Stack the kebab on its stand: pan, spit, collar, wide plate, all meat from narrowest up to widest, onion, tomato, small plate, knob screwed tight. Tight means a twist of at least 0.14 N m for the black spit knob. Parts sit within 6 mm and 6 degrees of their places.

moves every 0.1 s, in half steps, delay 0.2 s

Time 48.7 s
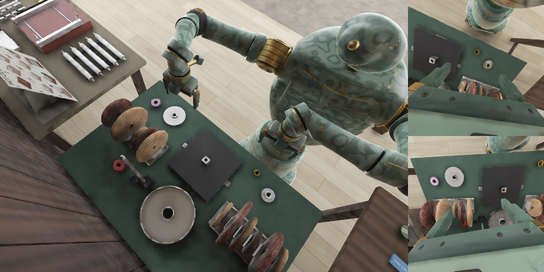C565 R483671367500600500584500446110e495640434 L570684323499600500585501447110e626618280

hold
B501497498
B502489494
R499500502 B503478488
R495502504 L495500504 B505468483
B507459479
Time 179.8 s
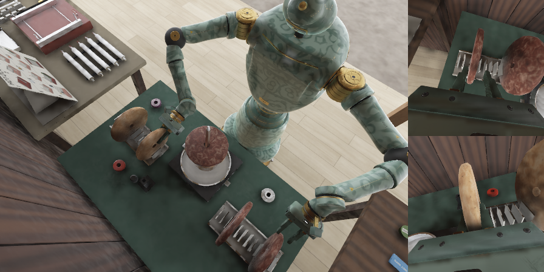C565 R451725349436532430426500568018e472666445 L577710250455574451426500567036e667664308

R535392509466500472500e495468548
R538396506458500466500e498482545
R539398505455502463500e498488545
R541404506456502461500e500492535
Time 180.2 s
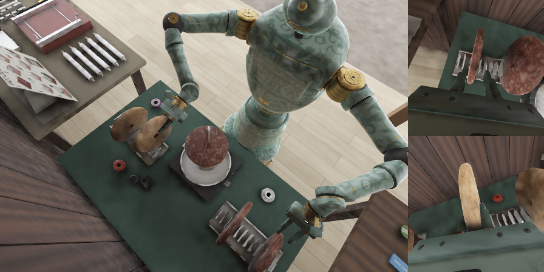C565 R457703352440531426428519567018e470657455 L578710250455574451426500567036e667664308

R539404505456500461500e500494535
R539402505455500463500e502494526
R539402507456502464500e502494517
R539402507458502463500e501494516
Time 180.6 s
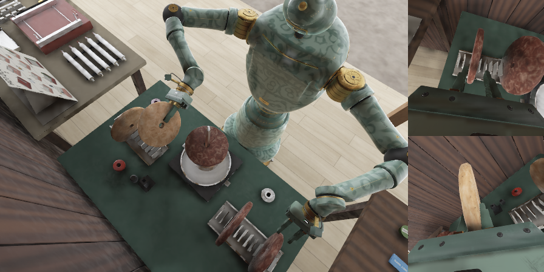C565 R465683353447523418440558555018e470654464 L578710250455574451426500567036e667664308

R539402505456500461500e501492510
R545406502456498461500e501492499
R557416494459494461500e499494487
R576438477466484463500e500498467
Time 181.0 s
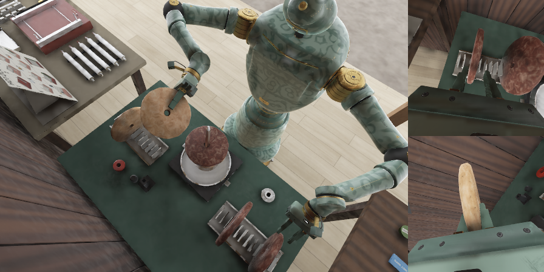C565 R473663354451512413463587532018e471652467 L578710250455574451426500567036e667664308

R592462459475476466500e501504448
R601488448484470474500e501510439
R600506444489468483500e503514438
R584510450492472485500e505516444
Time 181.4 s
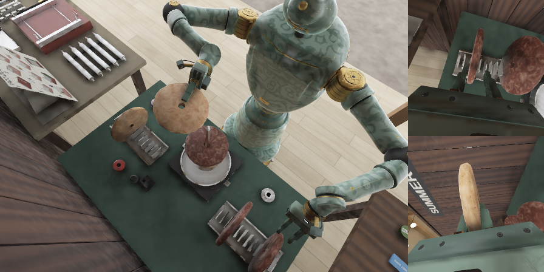C565 R489650349463503407488599507018e471652460 L578710250455574450426500567036e667664308

R567510463495478488500e505516458
R538504482496486496500e504510478
hold
R501498501
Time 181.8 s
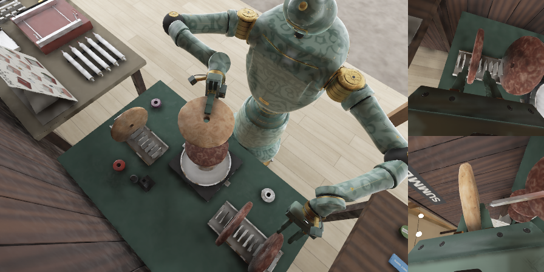C565 R507652338483501401500600501018e472655448 L578710250455574450426500567036e667664308

hold
hold
hold
hold
R497502500
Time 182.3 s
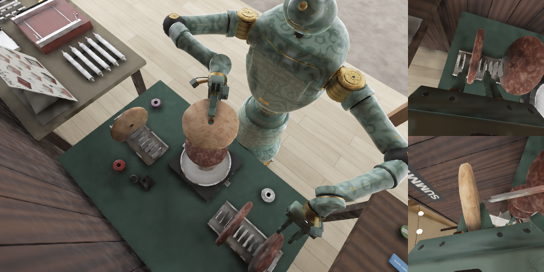C565 R509652337485501401500600501018e472655447 L578710250455574451426500567036e667664308

R493508498
R494518500
R499528501
R501534501
R501532501
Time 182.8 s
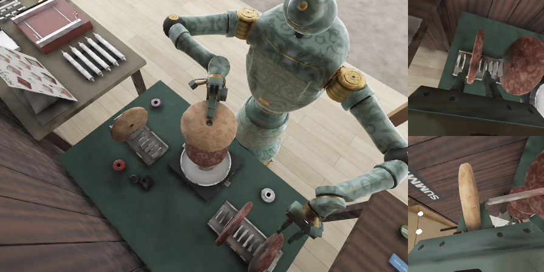C565 R508655337485501401500600500018e472657448 L578710250455574451426500567036e667664308

R501518501
hold
hold
hold
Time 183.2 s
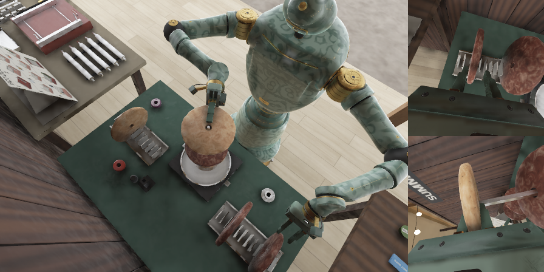C565 R508661337485500401500600500018e471662448 L578710250455574451426500567036e667664308

hold
R501524501500500500500 L496514490
R501554499503500500500 L491530476
R500578497507500499500e503536497 L484540471
R500586497507500499500e504534496 L481540474
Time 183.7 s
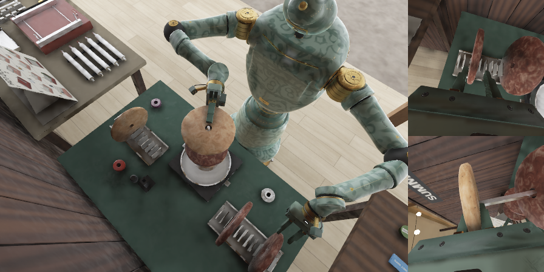C565 R508663337485501401500600501018e471663448 L577711249455574451426500567036e666665308

R503576500507500499500e504534496 L480538475
R503560500507500499500 L477538475
R501542499510500499500 L477534475
R500530500510500499500 L481530479
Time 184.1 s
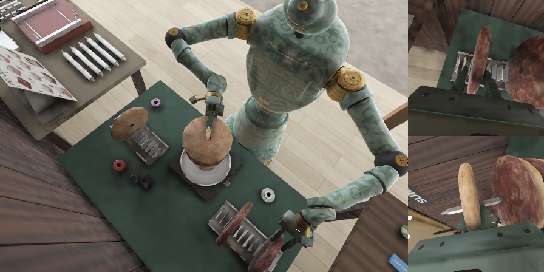C565 R508681336485507401501600507018e472671447 L573720243455575451426500568036e659668306

R500514500 L491516490
hold
R501496501500500500500
hold
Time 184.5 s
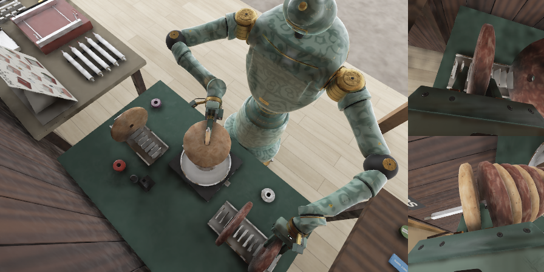C565 R508689336485514402502599514018e473673447 L569727238455575451426500568036e652671305

hold
R500496500499500501510 L501498501500500500464
hold
hold
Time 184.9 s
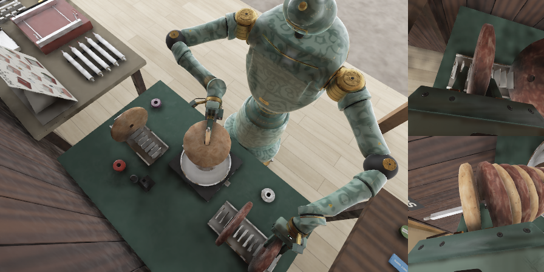C565 R508689336485515402502599514018e472673446 L569727239455574451426500568036e652671305

hold
hold
hold
R495500507513500496500 L511472512
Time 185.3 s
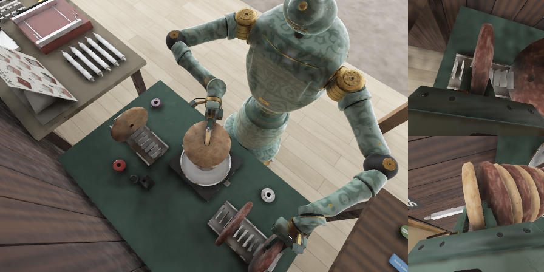C565 R508689336485514402502599514029e472673446 L569726239455574451426500568018e653671305

R486500521526504495500 L522444524
R469496550529514496500 L530418532
R454496577524524494500e491452549 L529406541500500506500
R441498592522530494500 L513398547502496514500
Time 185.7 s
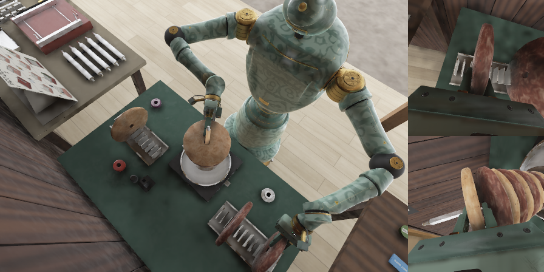C565 R505689338483525405504597525029e472668447 L572720242456575451426500567018e656669305

R435498589521530497500 L492396556503490524500
R423504579524522505500 L470396562505486536500
R414510565525510515500 L456396565509484543500
R413516550530496524500 L450396567511482547500
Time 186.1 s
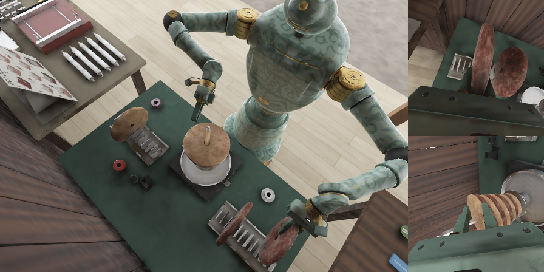C565 R492688357466540415514592538028e470660460 L574700252449570450423489563018e666663308

R419520536537484529500 L447396570512480549500
R426520529541480530500e507472529 L450402570512482549500
R425518528541478530508 L449406571513484550500
R425518528541474530500 L449414574516488550500e483486494
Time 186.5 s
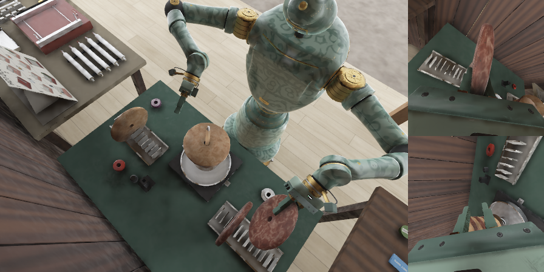C565 R474693366461553424495581559028e471657474 L563679267435554447424458550018e668661309

R426520529540472529500 L449424574518490549500e475492490
R426520529538472527500 L451434574519490550500e468500489
R426520529540470526500 L451444574519492550500
R428518528540470523500 L450448573519496550500
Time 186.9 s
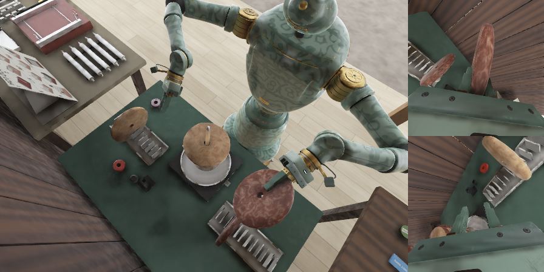C565 R458698372462566435466555576036e472652478 L551661282424534445442427535018e664659307

R427516526540468523500 L450452576520500549500
R428518528539466522500 L444462584522504545500
R431518528537468520500 L436472591522510542500
R442514523532474517500 L434484593521518532500
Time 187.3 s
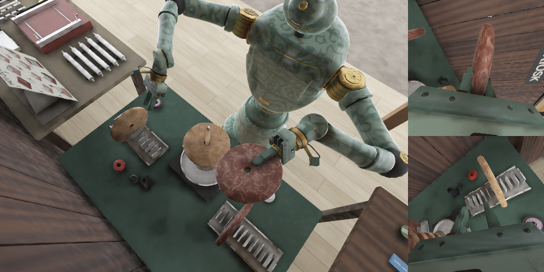C565 R441702378463577448441524577036e472650477 L540651298417513446472406521018e653661304

R458508517523480514500 L436496591519524521500
R480502510512490508500 L438504592516528515500e433520504
R494500505 L439510591515530511500e442518504
L448510577511526506500e449518506
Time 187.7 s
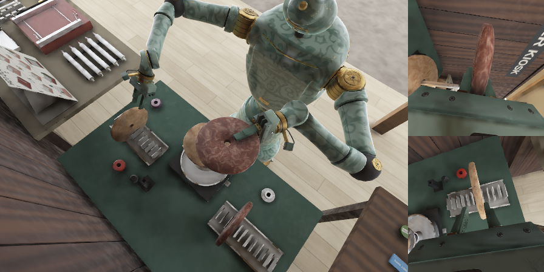C565 R430705382463583459426501568036e472650473 L525649318408502460495400508018e636668303

Re501492499 L461508558507520505500e460516507
R503496500 L480502532504512504500e480508505
L497500511
hold
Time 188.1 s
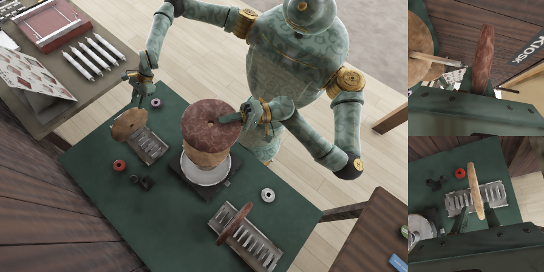C565 R429705382463583459426501568036e472649473 L515652332403501477499400500018e624671304

hold
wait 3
L499500499
L496508498
L497520500
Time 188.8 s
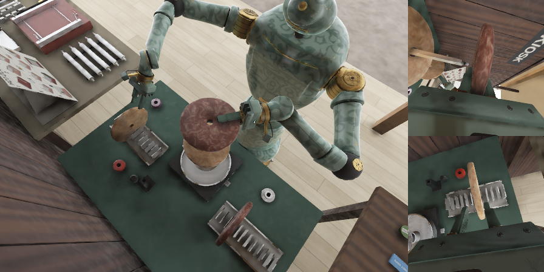C565 R430705382463583459427500568036e472649473 L515652333403501477499400500018e624672305

L500528500
L503532500
L503530500
L501518501500500503500
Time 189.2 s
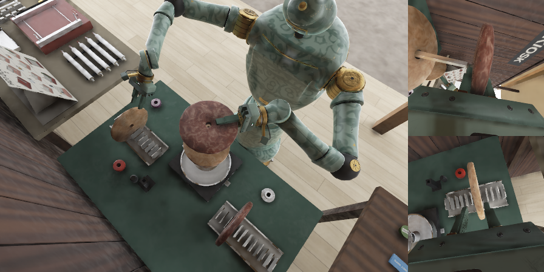C565 R430705382463583459427501568036e472649473 L514657332403501477500400500018e624675305

hold
hold
hold
hold
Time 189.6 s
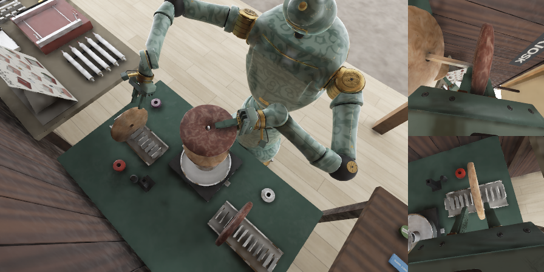C565 R430705382463583459427501568036e472649473 L514661332403500477500400500018e625679306

R490516495 L503520500500500500500
R479534489 L503546500500500497500
R477544483 L500566500500500494500
R480544481 L500570500502500493500e510526508
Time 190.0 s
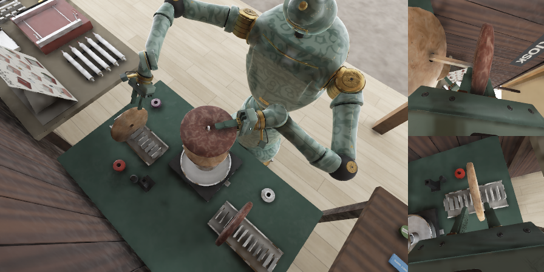C565 R428708382463583459426500568036e471649472 L514665332403501477499400499018e625680306

R480544481 L501560499502500493500
R480544478 L503544500502500493500
R481540479500500503500 L501532501502500493500
R484534482 L501524501502500493500
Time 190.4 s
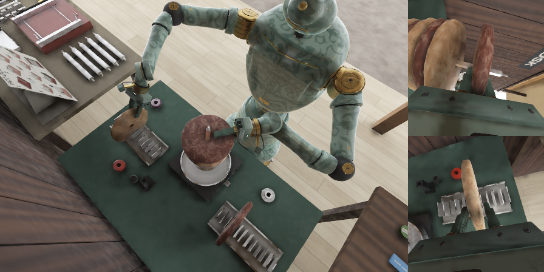C565 R423718377463583459426500568036e470654465 L514679332403508477493400498018e627686307

R493518490499500501500 L501512501
R500504497
R501498501
hold
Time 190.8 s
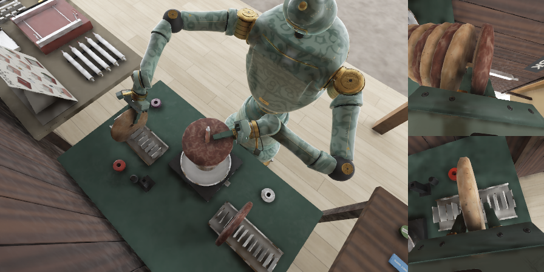C565 R420724374462583459426500568036e470658459 L514684332403513478488401497018e628687308

R501500501500500500464 L500498500500500500510
hold
hold
L501498501
hold
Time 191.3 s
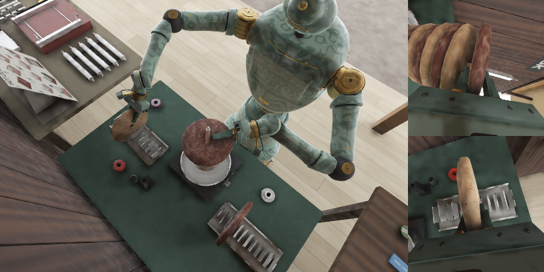C565 R420724374462583459426500568018e470658459 L514684331403513478487401497028e628686307

hold
R505468506 L506500497503498486500
R509438510 L516500488505498473500
R514408512496500501500e503460530 L547496471507488472500
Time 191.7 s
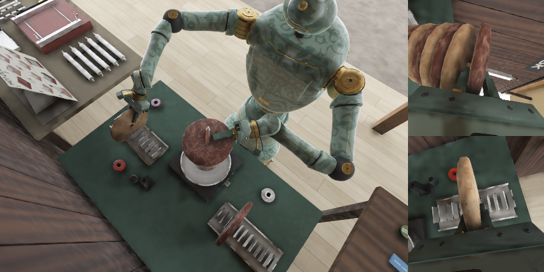C565 R420724374462583459426500568018e470658459 L514684331404514477487401496029e628687308

R522394509493502501500e504456531 L577496451507478475500
R536390495482512498500e506460530 L592496443507472478500
R548394478471522494500e507468531 L591498439505470479500
R558402471461524493500e507476534 L579502433500478479500
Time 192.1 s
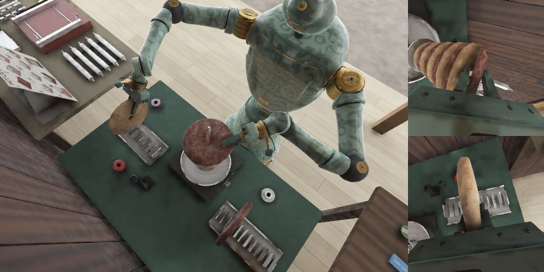C565 R424706376462583458428502569018e471651465 L525684324411533468469406489028e633677304

R565412470455522489500e506484533 L568510427491488476500
R569422472451518485500 L544518435483506469500
R569430478451514482500 L521522449478522464500
R566434480451512482500 L508524455475528461500
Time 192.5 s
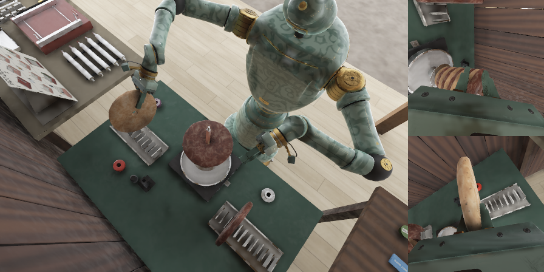C565 R437687370459570442442529576018e472645472 L541685309423546456455411487028e647670304

R567434482451512482500 L509524454474528459508
R569434483451512482500 L511522455476530459500
R569432483451512482500 L511522455476530459500
R569434483451512482500 L511522455474530459500
